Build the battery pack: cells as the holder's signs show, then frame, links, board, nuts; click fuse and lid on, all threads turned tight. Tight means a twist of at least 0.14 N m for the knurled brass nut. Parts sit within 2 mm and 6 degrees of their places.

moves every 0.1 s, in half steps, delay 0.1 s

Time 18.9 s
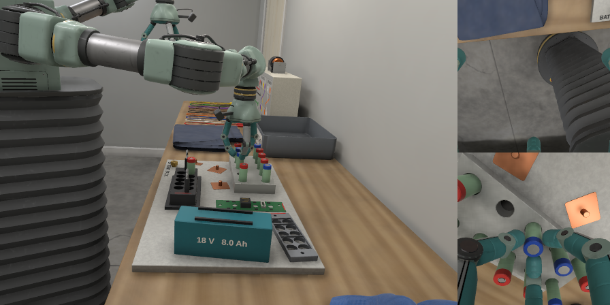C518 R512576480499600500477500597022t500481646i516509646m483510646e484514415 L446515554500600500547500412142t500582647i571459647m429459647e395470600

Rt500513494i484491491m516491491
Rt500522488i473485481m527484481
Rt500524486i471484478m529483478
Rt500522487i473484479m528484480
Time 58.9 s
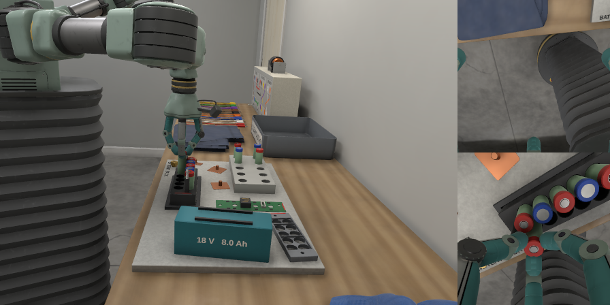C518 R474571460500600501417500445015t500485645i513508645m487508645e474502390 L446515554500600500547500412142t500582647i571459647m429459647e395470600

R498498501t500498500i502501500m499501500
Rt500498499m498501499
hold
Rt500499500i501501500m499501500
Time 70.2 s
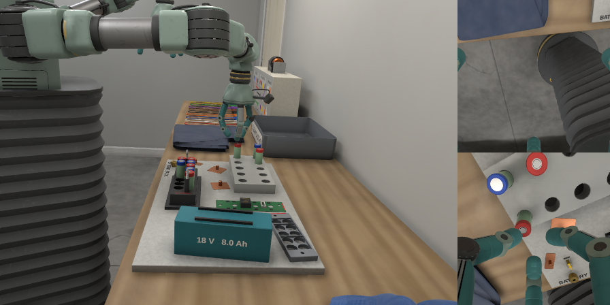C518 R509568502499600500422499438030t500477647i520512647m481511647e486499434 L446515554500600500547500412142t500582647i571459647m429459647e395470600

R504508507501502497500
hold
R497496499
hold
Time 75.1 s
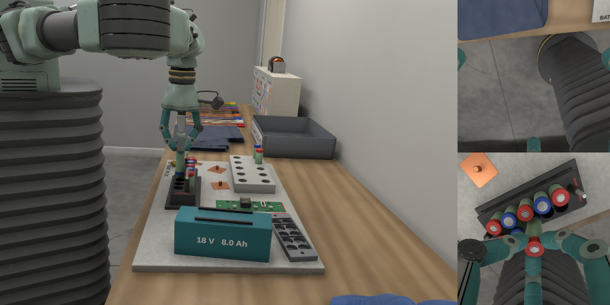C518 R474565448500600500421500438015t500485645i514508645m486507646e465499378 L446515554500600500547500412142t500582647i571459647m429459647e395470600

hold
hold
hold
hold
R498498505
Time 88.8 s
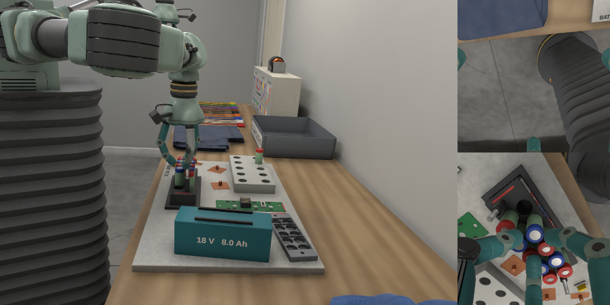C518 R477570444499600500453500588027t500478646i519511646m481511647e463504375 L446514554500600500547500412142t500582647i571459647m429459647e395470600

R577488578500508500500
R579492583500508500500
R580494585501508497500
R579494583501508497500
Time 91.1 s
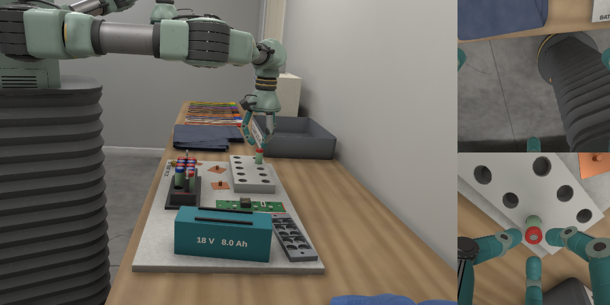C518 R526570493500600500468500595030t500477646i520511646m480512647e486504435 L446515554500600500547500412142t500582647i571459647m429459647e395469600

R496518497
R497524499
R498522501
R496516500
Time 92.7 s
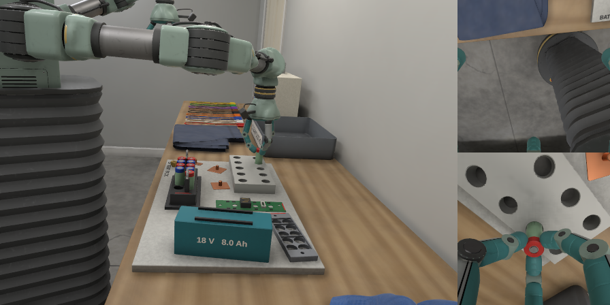C518 R526576493500600500468500595015t500485646i514508645m486508646e486507434 L446515554500600500547500412142t500582647i571459647m429459647e395469600

R496496500t500517490i477487485m523487484
Rt500516491i478488486m521488486
hold
Ri479488487
R497492499t500515492
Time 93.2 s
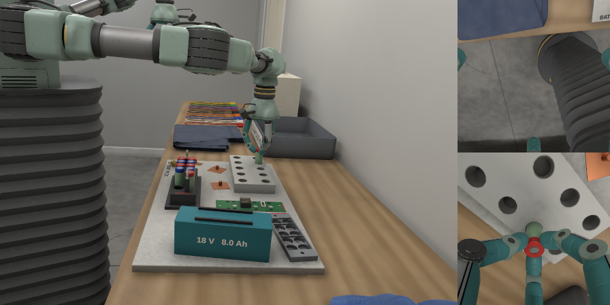C518 R526576493500600500468500595015t500485645i514508645m487508646e486507434 L446515554500600500547500412142t500582647i571459647m429459647e395469600

R497470499
R497444499
R490418494500502500500
R480410483
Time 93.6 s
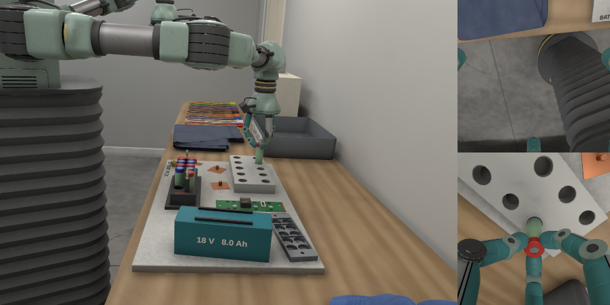C518 R526570493501600500468500595015t500485645i514508645m487508646e486505434 L446515554500600500547500412142t500582647i571459647m429459647e395469600

R460416460
R442432437500504500500
R425454417
R419466409501504502500
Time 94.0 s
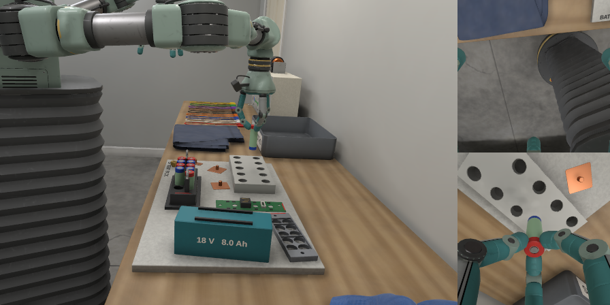C518 R519556485501600500470500595015t500485645i514508645m487508646e485496424 L446515554500600500547500412142t500582647i571459647m429459647e395469600

R415476406499504503500
R413476407i479489487m520488487
R413478407498504501500
R414476409
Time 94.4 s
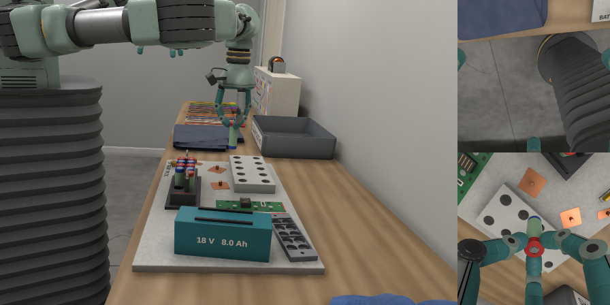C518 R504552467500600500472500596015t500485645i514508645m487508646e480494404 L446515554500600500547500412142t500582647i571459647m429459647e395469600

R414476409500504500500
R414476409
R413480407499504503500
R414486409499504503500
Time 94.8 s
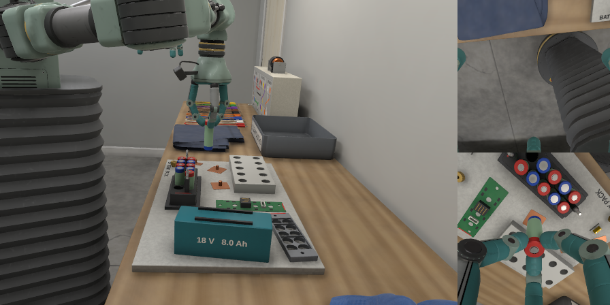C518 R489548450501600501474500597015t500485645i514508645m487508646e470495385 L446515554500600500547500412142t500582647i571459647m429459647e395469600

R425506421
R440528438498502501500
R464560464498502501500
R481580485
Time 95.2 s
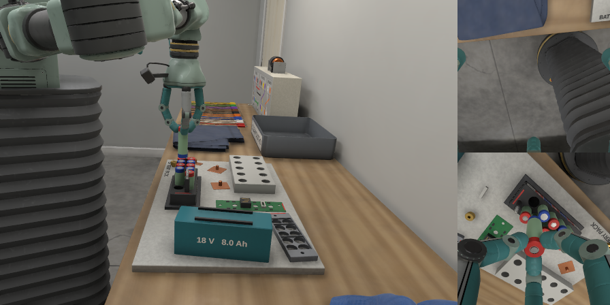C518 R476551437500600500476500597015t500485645i514508645m487508646e458498370 L446514554500600500547500412142t500582647i571459647m429459647e395469600

R494582496
R496568500
R496540500
hold
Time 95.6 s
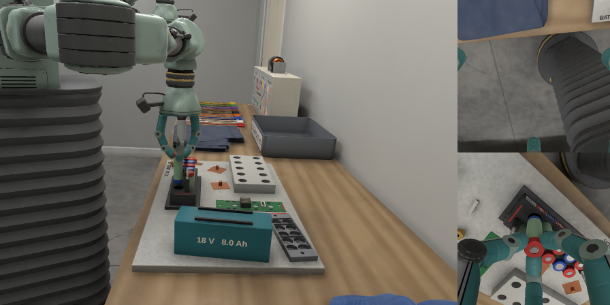C518 R475565435500600500477500597015t500485645i514508645m487508646e456503368 L446515554500600500547500412142t500582647i571459647m429459647e395469600

hold
hold
hold
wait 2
R499496503
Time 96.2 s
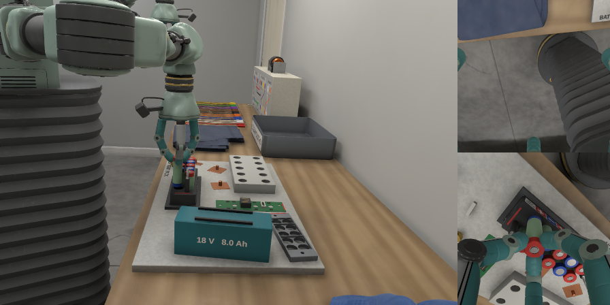C518 R475566435500600500477500597015t500485645i514508645m487508646e456504368 L446515554500600500547500412142t500582647i571459647m429459647e395469600

hold
hold
R498496501
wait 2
R498498501
R499500503
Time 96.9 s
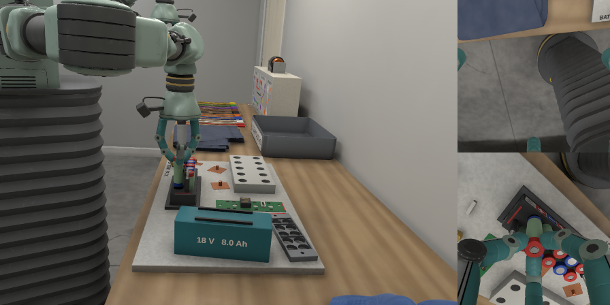C518 R475566436500600500477500597015t500485645i514508645m487508646e456504368 L446515554500600500547500412142t500582647i571459647m429459647e395469600

R502502504
R499506503
R498508501
R496510500
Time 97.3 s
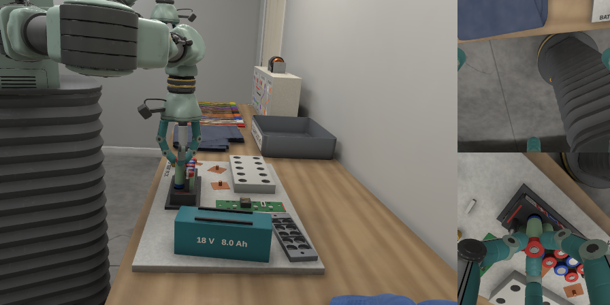C518 R476567436500600500477500597015t500485645i514508645m487508646e456504368 L446515554500600500547500412142t500582647i571459647m429459647e395469600

R496510500
R496512502
R498512501
R498510501t500511495i485493492m515492492
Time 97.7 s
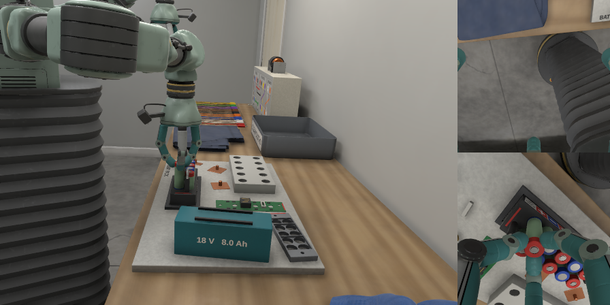C518 R475570436500600500477500597015t500485645i514508645m487508646e456505368 L446515554500600500547500412142t500582647i571459647m429459647e395469600

Rt500503499i495498498m505497498
Rt500499500i501500500m499500500
Rt500498500i502501500m498501500
Rt500498499
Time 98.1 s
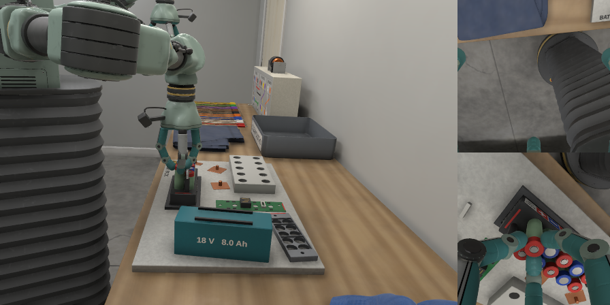C518 R476571436500600500477500597019t500483646i515509646m485509646e457505369 L446515554500600500547500412142t500582647i571459647m429459647e395469600

hold
Rt500499500i501501500m499501500
Rt500498501i502501500m498501500
Rt500497501
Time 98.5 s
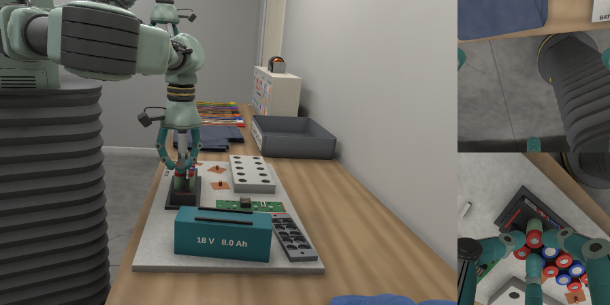C518 R476571436500600500477500597022t500482645i516509646m484509646e457505369 L446515554500600500547500412142t500582647i571459647m429459647e395469600

Ri502501501
Rm499501501
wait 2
R500472500500504500500t500495500i504503500m495503500
R506450495500508500500t500486501i512507500m488507500e499482498 Le504502498
R527438482500514500500t500479501i518511500m482510500
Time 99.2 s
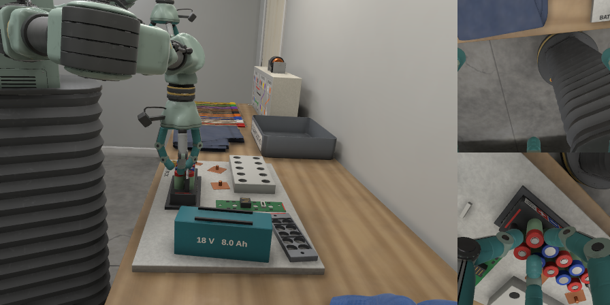C518 R476570436500600500477500597028t500478646i519511647m481511647e456505369 L446515554500600500547500412142t500582647i571459647m429459647e395469600

R551448463500518500500t500477500i520512500m480512500
R577470448500522500500
R595490435500526500500
R606502430499528498500
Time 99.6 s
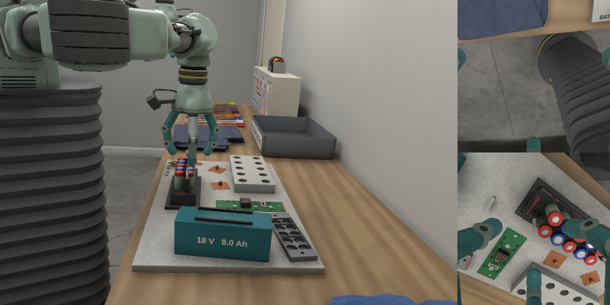C518 R484561430500600500487500599076t500453647i539523647m461523647e454502366 L446515554500600500547500412142t500582647i571459647m429459647e395470600

R608506429499528498500
R606508430499528498500
R604510431499528498500i501500500
R606510430499530498500
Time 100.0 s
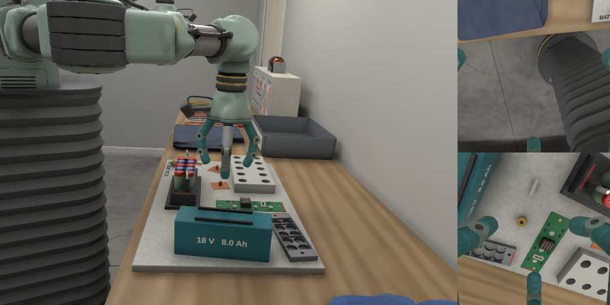C518 R504562417499600500505500600082t500450647i542525647m458525647e454503367 L446515554500600500547500412142t500582647i571459647m429459647e395470600

R604512431499528498500e540494540
R599524435499528498500
R588538443499526498500
R561564461499522498500
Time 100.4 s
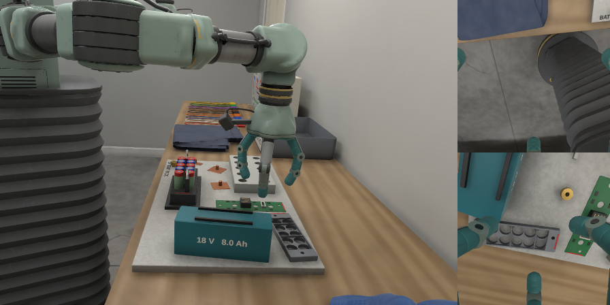C518 R523566404499600501523499597083t500450647i543524647m458525647e460502372 L446515554500600500547500412142t500582647i571459647m429459647e395470600

R533580477498516496500
R512580492
R501566497499504498500
R496538502
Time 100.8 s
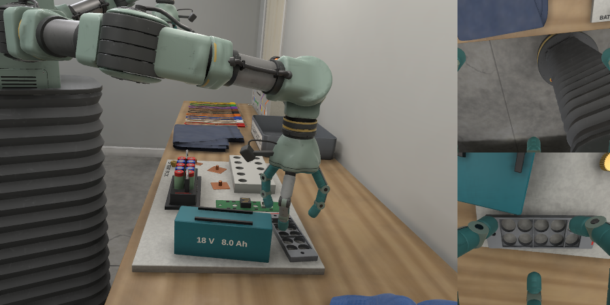C518 R532579398500600500534500594083t500450647i543524647m458525647e465507378 L446515554500600500547500412142t500582647i571459647m429459647e395470600

R496516502
hold
hold
hold
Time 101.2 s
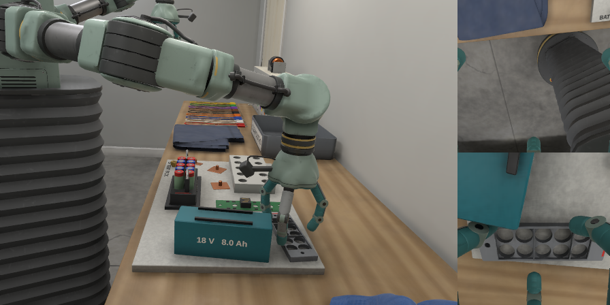C518 R532584398500600500535500594083t500450647i543524647m458525647e466509379 L446515554500600500547500412142t500582647i571459647m429459647e395470600

hold
hold
R496496500
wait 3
R496506502
R496516502
R496522502
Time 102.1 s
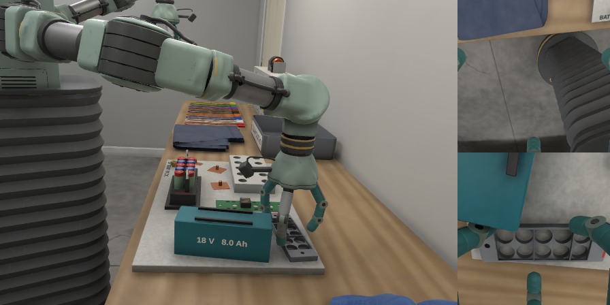C518 R532585398500600500535500594083t500450647i543524647m458525647e466509378 L446515554500600500547500412142t500582647i571459647m429459647e395470600

R496520500
R496514500
R496508500
R496502502
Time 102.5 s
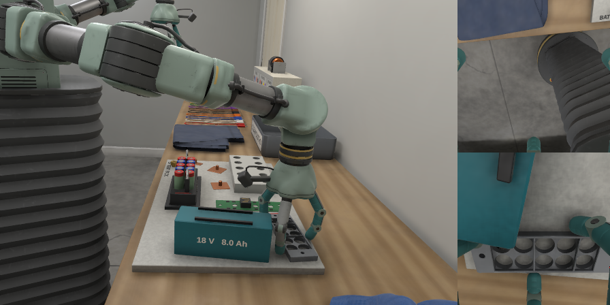C518 R532590398500600500534500594083t500450647i543524647m458525647e466511379 L446515554500600500547500412142t500582647i571459647m429459647e395470600

Rm499500500
hold
Rt500504500i496498500m503498500
Rt500512500i490494500m510494500
Rt500512500i490494500
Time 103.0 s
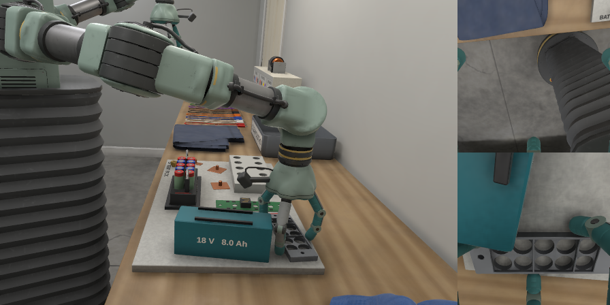C518 R532590398500600500535499594082t500451647i542524647m458524647e466511379 L446515554500600500547500412142t500582647i571459647m429459647e395470600

Rt500501500i498499500m502499500
Rt500501499i496499499m506497499
Rt500505498i492497498m510494497
Rt500508498i490496498m512493497
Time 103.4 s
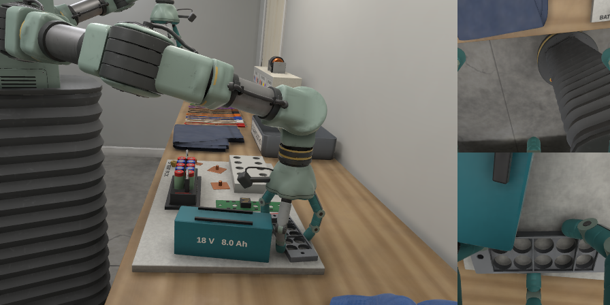C518 R532590398500600501534499594069t500459646i536520646m462522647e466511379 L446515554500600500547500412142t500582647i571459647m429459647e395470600

Rt500509499i489495498m514492497
Rt500508499i490497498m513492498
hold
Ri491500499
hold
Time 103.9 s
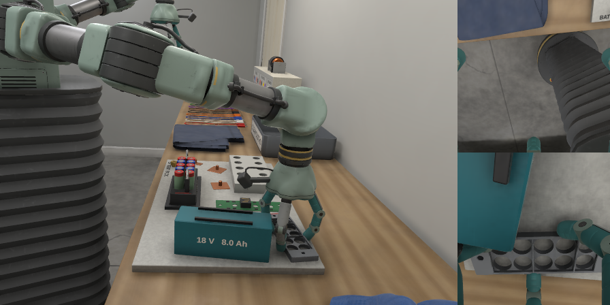C518 R532590398500600500535500594063t500463646i533516646m462522646e466511379 L446515554500600500547500412142t500582647i571459647m429459647e395470600

R498494501i491501499m513491498
R498472501
R496444502500496500500
R487420511500468500500
R477414521500436500500i492496498m515492497
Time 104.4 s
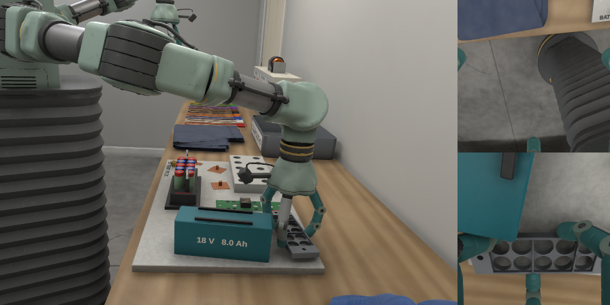C518 R532586398500600500534500594063t500463646i532518646m461522647e466510378 L446515554500600500547500412142t500582647i571459647m429459647e395470600

R460424540500410500500
R444438554500402500500
R433456567500396500500
R429466569500396500500i492500498
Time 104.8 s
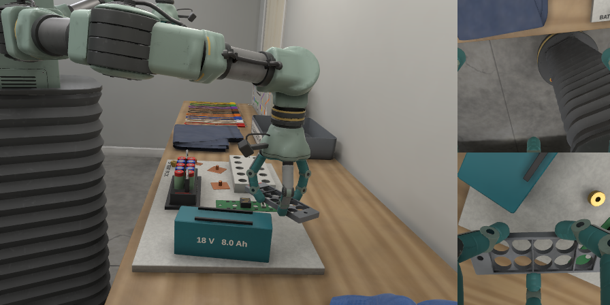C518 R526573404500600500487500599062t500463646i532515646m462522647e462504374 L446514554500600500547500412142t500582647i571459647m429459647e395470600

R428472571500394500500e493486495
R428472571500396500500e497484499
R428474571500396500500
R428474571500396500500i492502499m513490497
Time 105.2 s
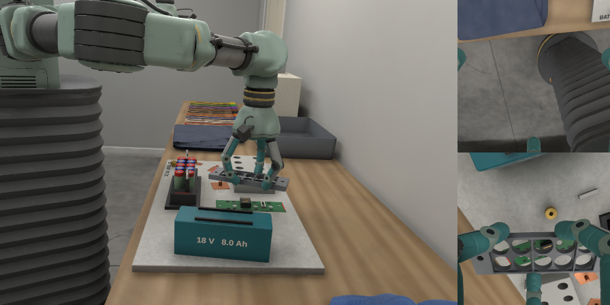C518 R514567417501600500428500570061t500463646i531515646m462522647e459502371 L446514554500600500547500412142t500582647i571459647m429459647e395469600

R428474571501394502500
R428472571501394502500
R428474571500396500500
R428474571500396500500
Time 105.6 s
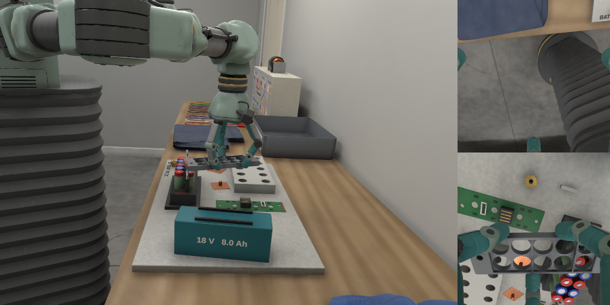C518 R501563430500600500401500510062t500463646i531516646m461521647e460500372 L446515554500600500547500412142t500582647i571459647m429459647e395469600

R426476572500396500500e526478530
R428480571501396502500e529474535
R435496566501402502500
R443514555500412500500
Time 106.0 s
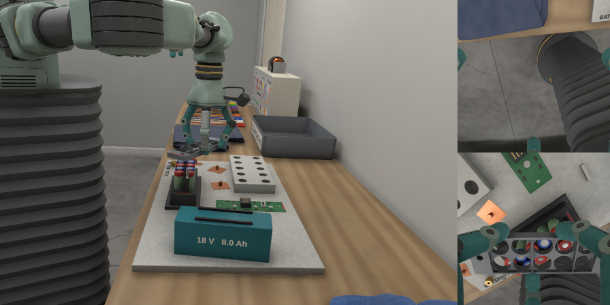C518 R488559443500600500415501447062t500463646i531516646m461521647e464497377 L446514554500600500547500412142t500582647i571459647m429459647e395469600

R459530538500428500500
R475540521500446500500
R488532508501470502500
hold
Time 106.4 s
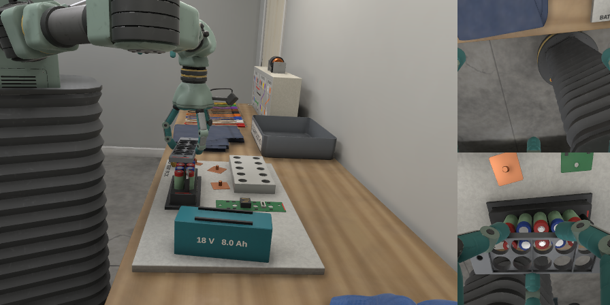C518 R481564451500600500451500413062t500463646i531516646m461521647e468496382 L446515554500600500547500412142t500582647i571459647m429459647e395469600

hold
hold
hold
R499498498i492502498
R501500497
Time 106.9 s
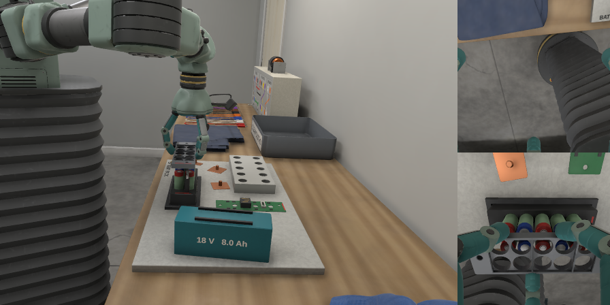C518 R480566451500600500455500411062t500463646i531516646m461521647e469497383 L446515554500600500547500412142t500582647i571459647m429459647e395469600

R500502496
R499506498i493498498m515493497
R497508499
R496510502
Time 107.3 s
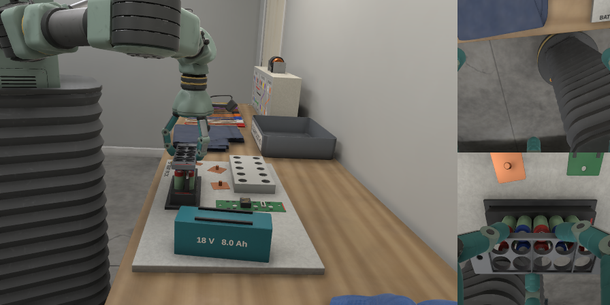C518 R481567451500600500455500411061t500463646i530516645m461521647e468498382 L446515554500600500547500412142t500582647i571459647m429459647e395469600

R496510502
R496512502
R498510501
R498510501
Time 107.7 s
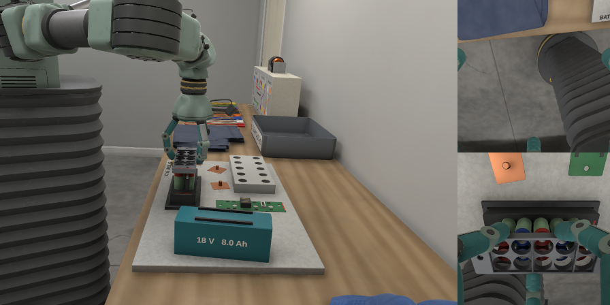C518 R481570451500600500455500411061t500463646i531515645m461522647e469499382 L446515554500600500547500412142t500582647i571459647m429459647e395469600

R498510501
R496510502
R496508502t500503500i496500500m507495499
Rt500499500i499500500m500500501
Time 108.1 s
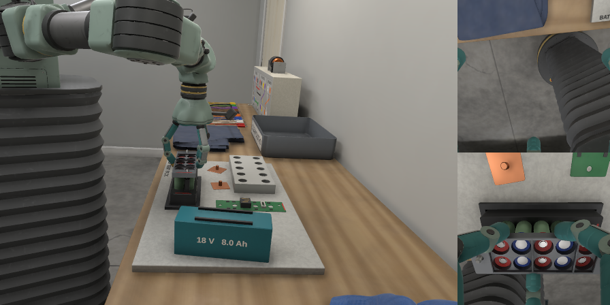C518 R481572451499600500455500411061t500463646i530515645m461522647e469500383 L446515554500600500547500412142t500582647i571459647m429459647e395469600

R497500499t500498500i501501500m499501500
Rt500497500i502501500m498501500
Rt500496500i504502500m498502500
Rt500493500i508506500m495503499
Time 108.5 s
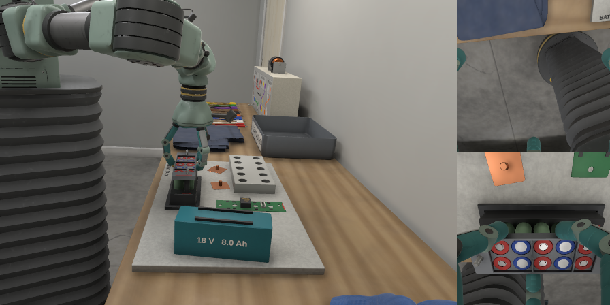C518 R481573451500600500455500411065t500461646i532515646m459523647e469500383 L446515554500600500547500412142t500582647i571459647m429459647e395469600

Rt500494500i508506500m497502499
Rt500495501i506505501m500500499
Ri503503501m503498500
Rt500499500i501502501m503498500
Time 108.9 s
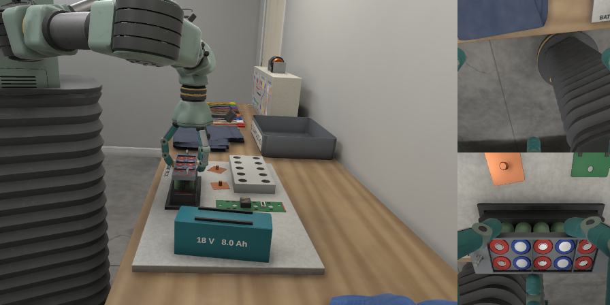C518 R481573451500600500455500411079t500454646i540521646m456525646e469500383 L446515554500600500547500412142t500582647i571459647m429459647e395469600

hold
hold
R498470501t500508500i492496500m507496500
R502444504t500512500i489494500m511494500
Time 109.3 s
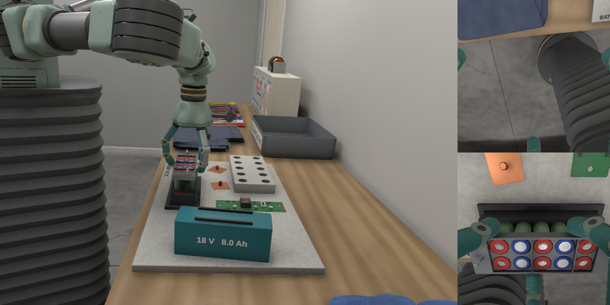C518 R481573451500600500455500411078t500454646i541523647m459523646e469500383 L446515554500600500547500412142t500582647i571459647m429459647e395469600

R519426515t500512500i489494500m511494500
R537432526t500512500i489494500m511494500
R566454543500502500500t500512500i489494500m511494500
R583482550t500512500i489494500m511494500e539478570
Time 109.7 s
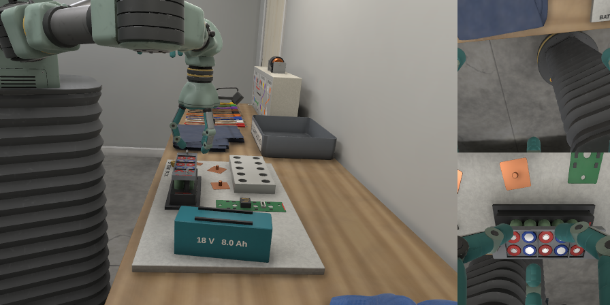C518 R485561454500600501455500411048t500469647i527516647m471516647e470496384 L446514554500600500547500412142t500582647i571459647m429459647e395469600

R577520547t500512500i489494500m511494500e537496566
R554550533499502498500t500505500i495497500m509495500e529518550
R527582518t500505500i495497500m505497500e522540536
R508598507i497498499m502499499
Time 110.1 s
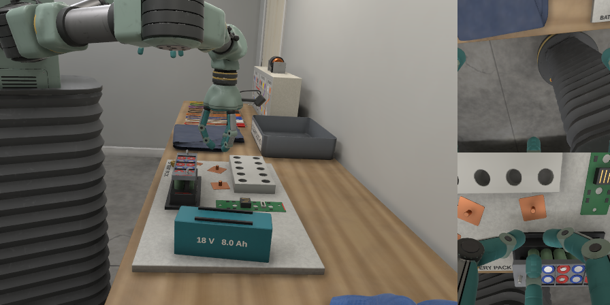C518 R498566461499600500454500411023t500481647i517510647m483510647e476495394 L446515554500600500547500412142t500582647i571459647m429459647e395470600

R498594501t500506498i492496497m505497497
R495574498t500501500i499499500m501499500
R497540499
hold
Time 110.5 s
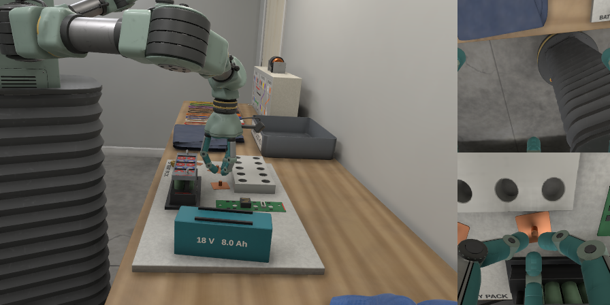C518 R499582462500600500453500411015t500485646i513507646m486508646e478503397 L446514554500600500547500412142t500582647i571459647m429459647e395469600

R496500502
R496496502
hold
R498498501
R498506501
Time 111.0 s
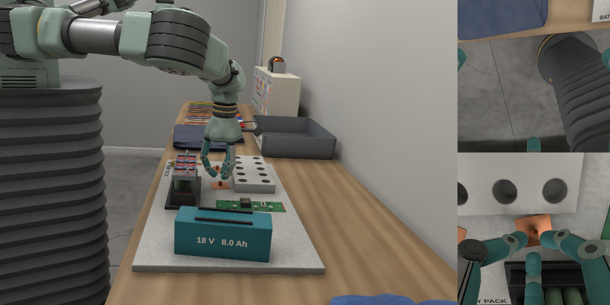C518 R499584462500600500453500411017t500484647i514508647m485508647e478504397 L446515554500600500547500412142t500582647i571459647m429459647e395469600

R496516500
R496522500
R496522500
R498516501
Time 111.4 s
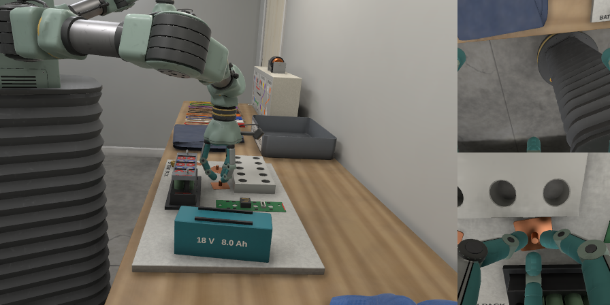C518 R499586462500600500454500411017t500484647i514508647m485508647e478505398 L446515554500600500547500412142t500582647i571459647m429459647e395469600

R498508501
hold
R496500500
hold
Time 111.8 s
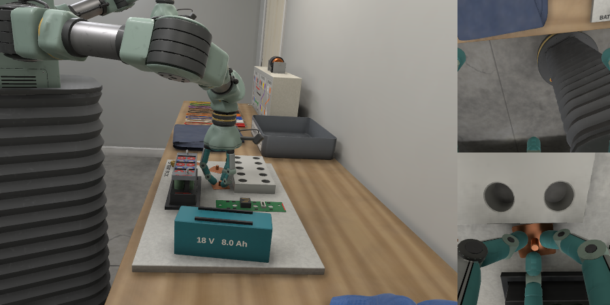C518 R499589462500600500454500411017t500484647i514508647m485508647e478507398 L446515554500600500547500412142t500582647i571459647m429459647e395469600

Rt500505500i495497500m505498500
R498496501
Rt500505500i495497500m505497500
Rt500505500i495497500m505497500
